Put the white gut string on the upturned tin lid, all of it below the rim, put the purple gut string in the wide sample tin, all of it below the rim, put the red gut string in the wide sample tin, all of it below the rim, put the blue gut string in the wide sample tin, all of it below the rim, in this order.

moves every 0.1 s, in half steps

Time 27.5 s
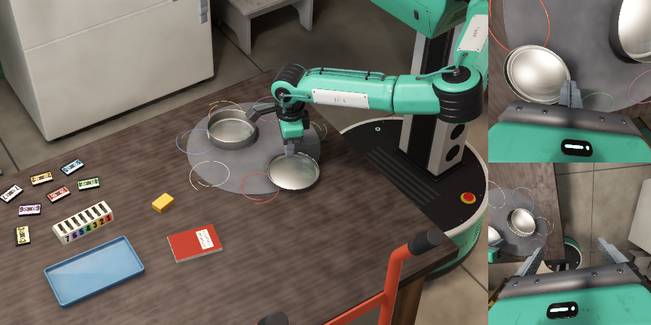C544 R462784671500600500440500580110e475744762 L520844605500600500489500599012e605769569

hold
hold
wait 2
L500482500500504500500
L492468500500510500506
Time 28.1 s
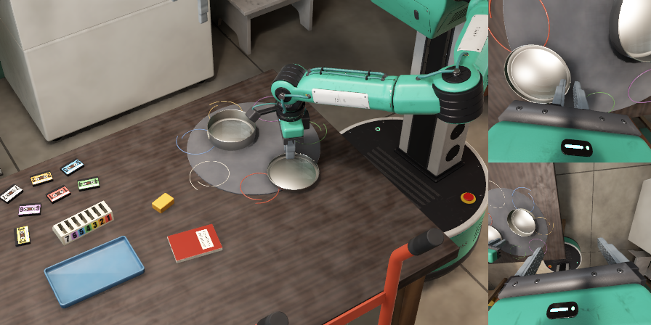C544 R462784671500600500440500580110e475744762 L520843605500600501490499599016e605768569

L462460497500522502500
L430466493500530500500
L404476491500532500500
L394486490500532500500e411504555
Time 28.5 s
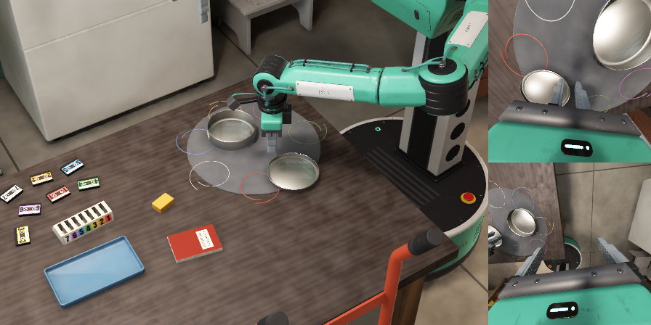C544 R462784671500600500440500580110e475744762 L507836603500600501508499600022e595767574

L392490488498534502500e407504563
L392492488498534502500e409508573
L402498491500530502500
L414506491500526502500
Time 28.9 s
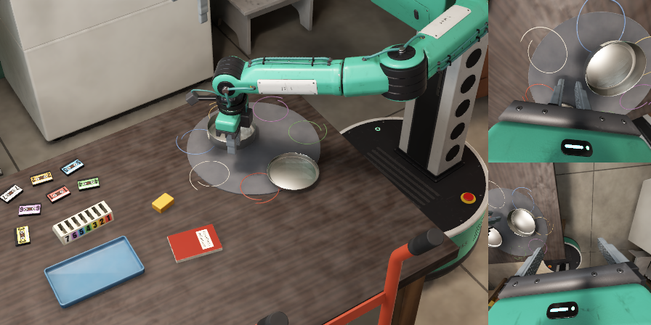C544 R462784671500600500440500580110e475743762 L487835602501600501529499596022e577768588

L446518493498518502500
L478526498
L498520498
L504508498
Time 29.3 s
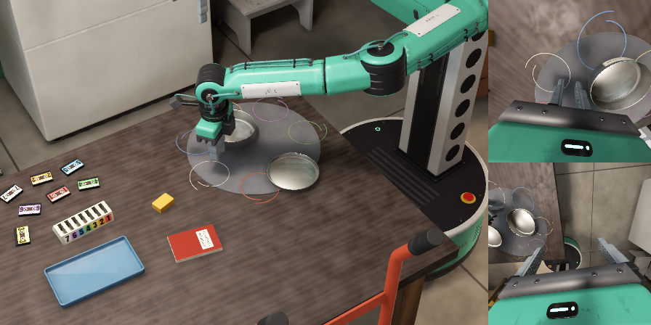C544 R462784671500600500440500580110e475743763 L477839601501600500539500592022e570772596

hold
hold
L502498500
hold
hold
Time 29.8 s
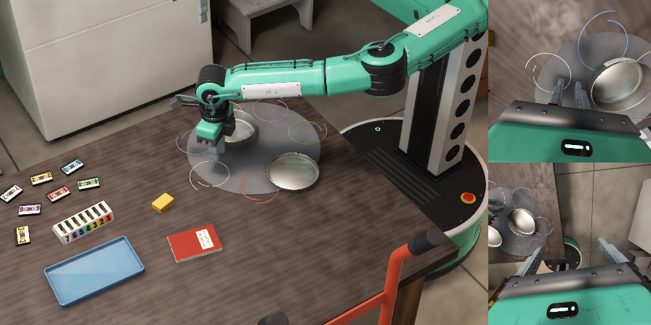C544 R462784671500600500440500580110e475743763 L477840600500600500539500592022e570772596

L504502500
L504506502
L502510502500502500500
L502510502
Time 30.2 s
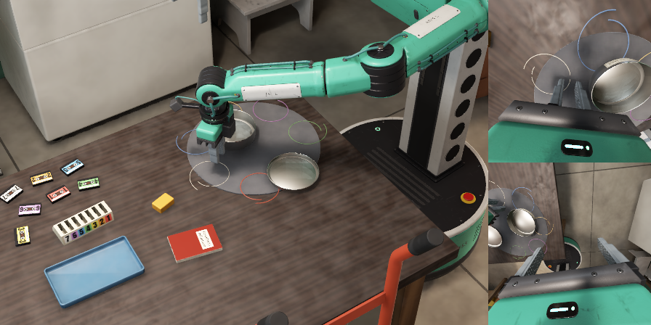C544 R462784671500600500440500580110e475743763 L477841601500600500539500592022e570773596

L504510502
L504510502
L504510500
L504510500
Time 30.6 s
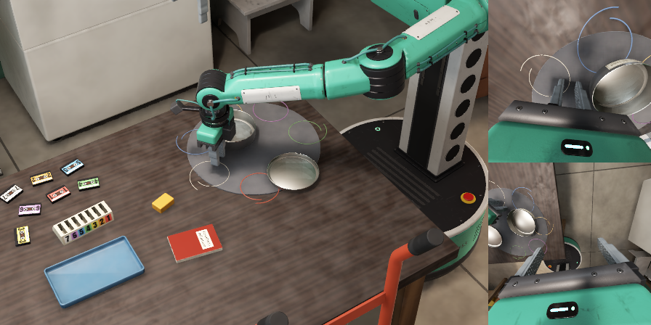C544 R462784671500600500440500580110e475743763 L477844601500600500540500592022e570775596

L502510500
L502510500
L502508500
L504508500
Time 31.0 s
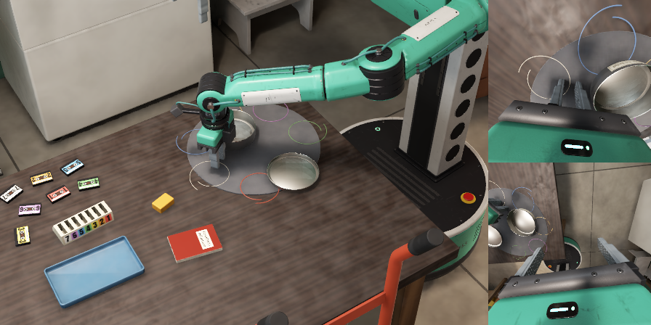C544 R462784671500600500440500580110e475743763 L477846601500600500540500592022e570776597

L504498500
hold
hold
hold
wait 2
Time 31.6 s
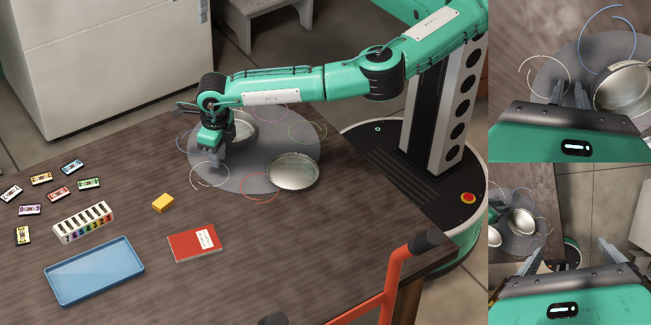C544 R462784671500600500440500580110e475743763 L477846601500600500540500592022e570776596

L502498500500500500478
hold
hold
L504498502
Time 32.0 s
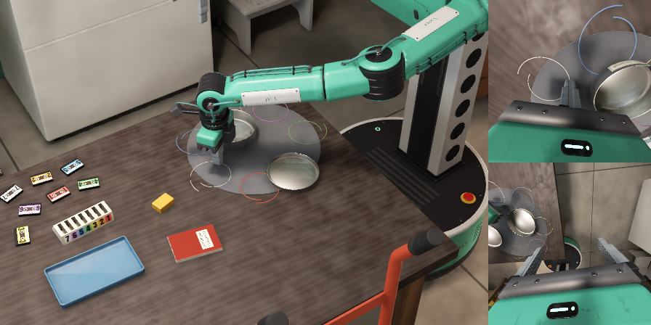C544 R462784671500600500440500580110e475743763 L477846601500600500540500592000e570776597

L504492502
L504480500
L502458500
L504436500
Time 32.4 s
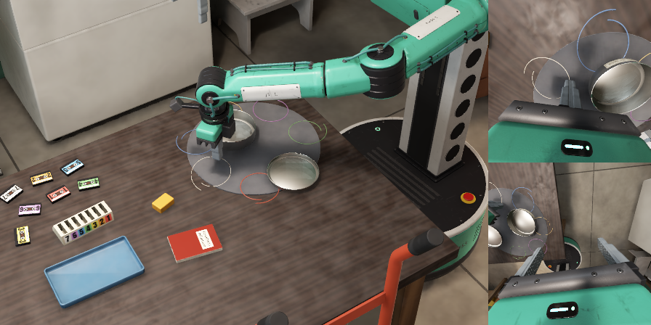C544 R462784671500600500440500580110e475743763 L477840601500600500540500592000e570774596

L504428500
L504432500
L502450500
hold
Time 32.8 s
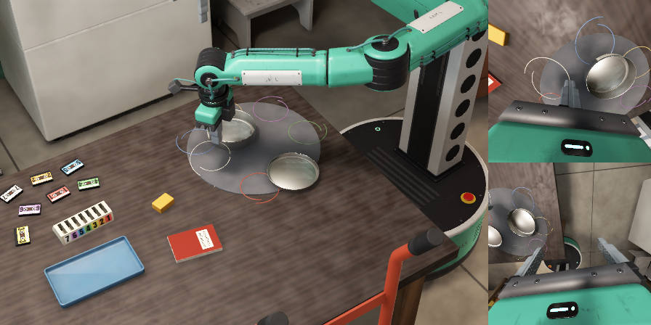C544 R462784671500600500440500580110e475743763 L477828601500600500540500592000e571768595

L502494500
hold
hold
L518500500e510496488
L536502501e528498472
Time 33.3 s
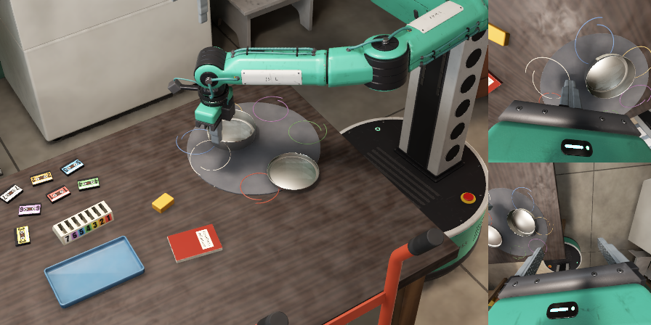C544 R462784671500600500440500580110e475743762 L478828601500600500540500592000e572767594

L562506501500496502500e547498451
L584512501502494500500e567500439
L600512499502494500500
L606512502502494500500
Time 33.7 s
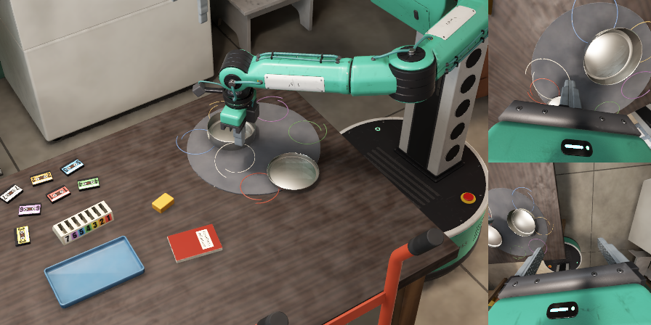C544 R462784671500600500440500580110e475744763 L493831601499600500537500593000e585766581

L608512502500494500500
L604512502500494500500
L602512501502494498500e579500459
L594512501502494498500
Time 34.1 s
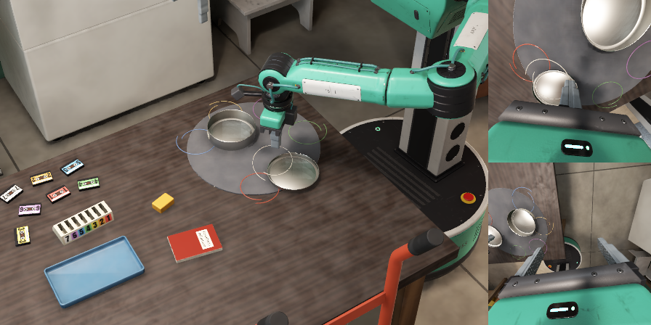C544 R462784671500600500440500580110e475744762 L512833601498600500533501594000e604766570

L572508503500494498500
L546506503
L522502502
L510500500
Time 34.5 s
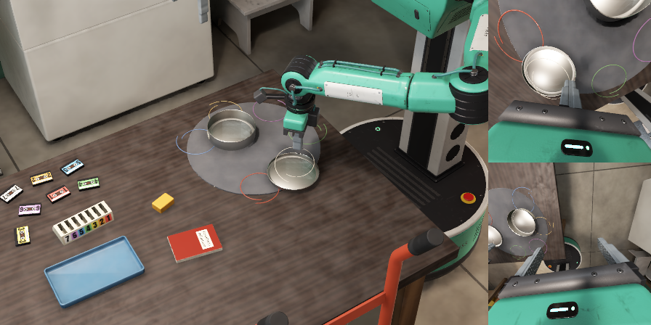C544 R462784671500600500440500580110e475743762 L525835601499600500530500595000e612767566

hold
hold
hold
L500508500
L498520500
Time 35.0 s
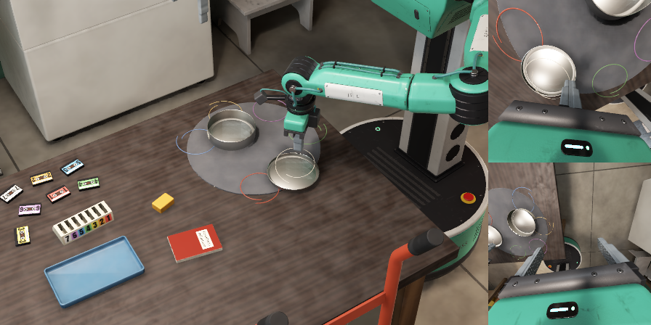C544 R462784671500600500440500580110e475743762 L525836601500600500530500595000e612767566

L498532500
L498536498
L498532494
L498522494500498500510
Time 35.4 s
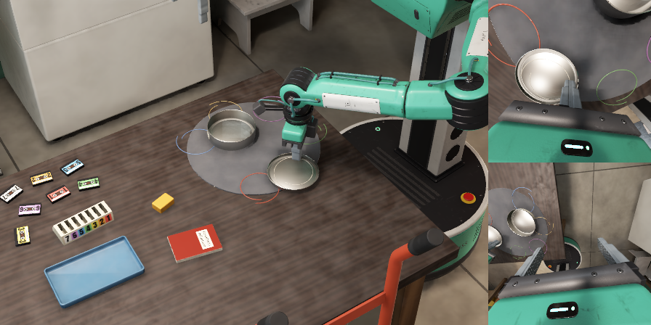C544 R462784671500600500440500580110e475743762 L525843600500600500530500595000e611771567

L500510496500498500509
L502502498500500500500
L502498500
hold
hold
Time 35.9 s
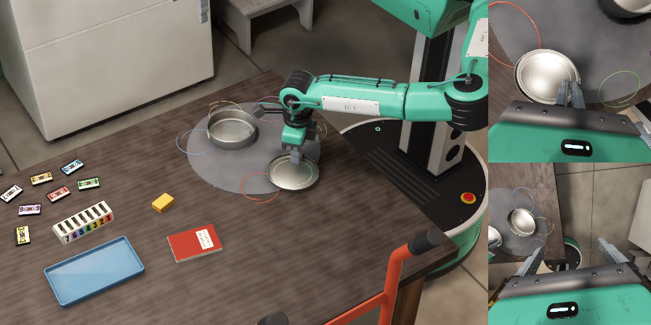C544 R462784671500600500440500580110e475743762 L525844600500600500530500595008e611772567

L500484502
L498470508500498500514e494484502
L486464532500494500500e474480510
L473470562500494500500e452484519
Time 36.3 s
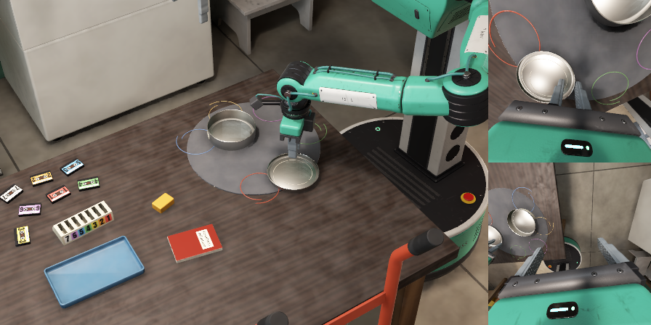C544 R462784671500600500440500580110e475743762 L522839604500600501527500596022e609769568

L461482585500494500500
L457490595500494500500
L457498599500492500500
L457500595498492500500
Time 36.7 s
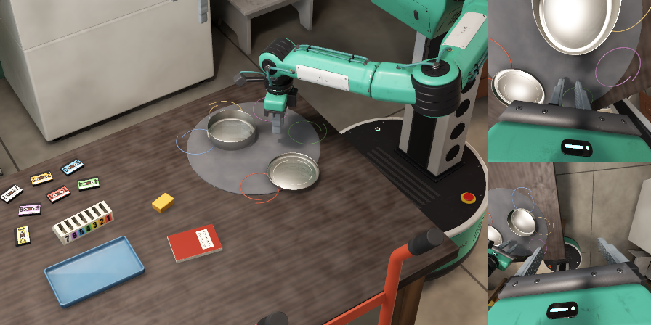C544 R462784671500600500440500580110e475744762 L513838624500600500522500597022e595769575

L461506585498494500500e433506545
L467514576500496502500e441510543
L481522546e468514526
L494526518e484520514
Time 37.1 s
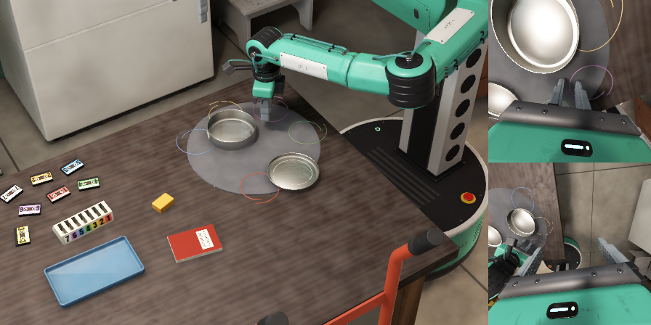C544 R462784671500600500440500580110e475743762 L507841637500600500520500598022e583770583

L500518502e496516504
L502508500e498506502
hold
hold
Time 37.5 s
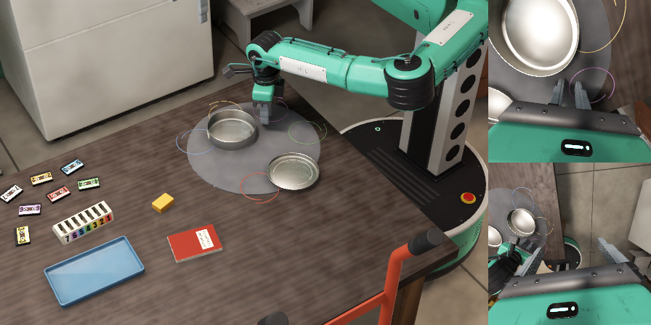C544 R462784671500600500440500580110e475743762 L507843637500600500520500598022e583772583

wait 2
L504500500
L504504500500504500500
L506508502500506498500
L504508502
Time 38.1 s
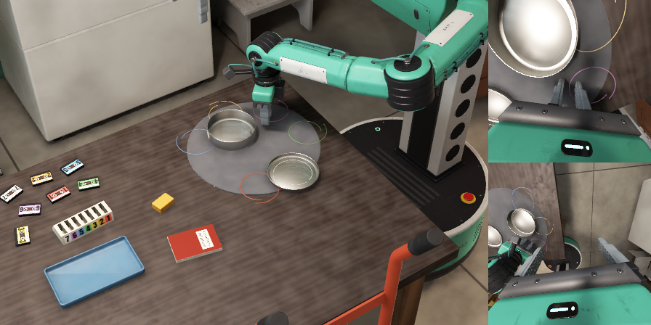C544 R462784671500600500440500580110e475743762 L508844637500600500522500598022e583772583

L504508500500502500500
L502508500
L502506500
L502498500
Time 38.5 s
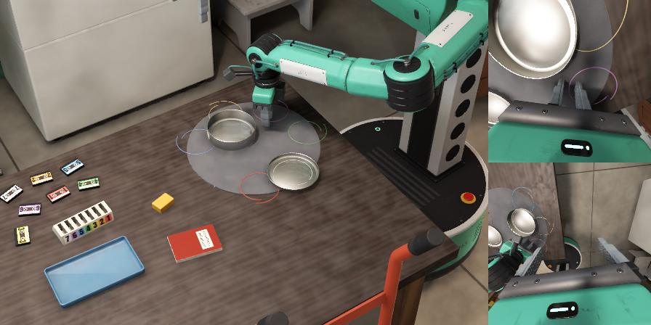C544 R462784671500600500440500580110e475743762 L508846637500600500523500597022e583773584

hold
hold
hold
hold
hold
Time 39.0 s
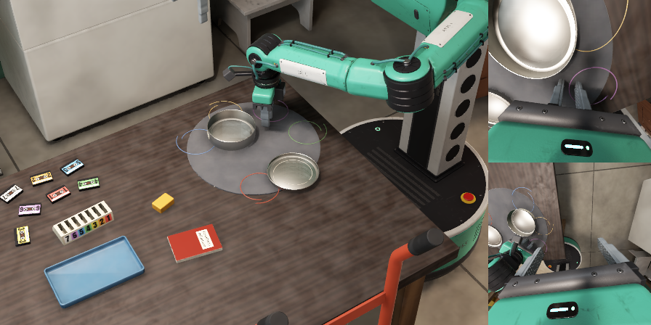C544 R462784671500600500440500580110e475743762 L508846637500600500523500597022e583773583

L502498500500500500478
hold
hold
hold
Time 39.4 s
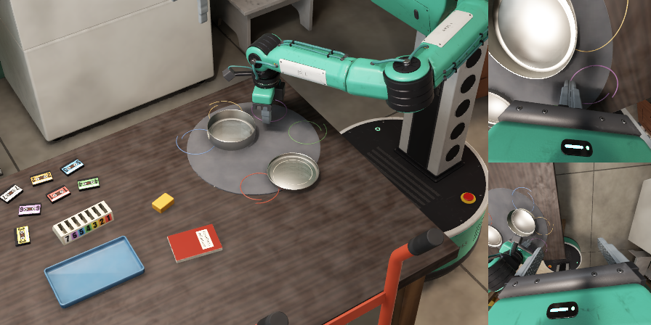C544 R462784671500600500440500580110e475743762 L508846637500600500523500597000e583773583

L502496500
L502484500
L502468500
L502446500
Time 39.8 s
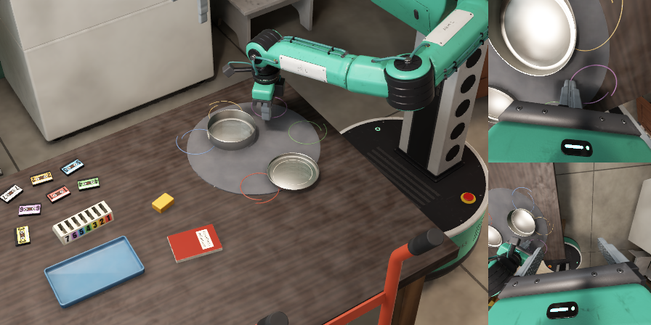C544 R462784671500600500440500580110e475743762 L508841637500600500523500597000e583772583

L504430500
L504428500
L502442500
L502468500
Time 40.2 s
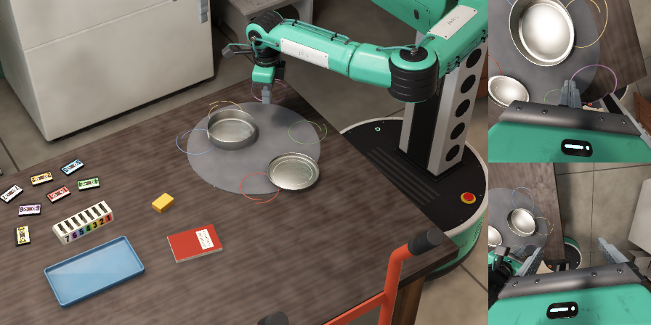C544 R462784671500600500440500580110e475743762 L508828637500600500523500597000e584765583

Le498490502
hold
hold
hold
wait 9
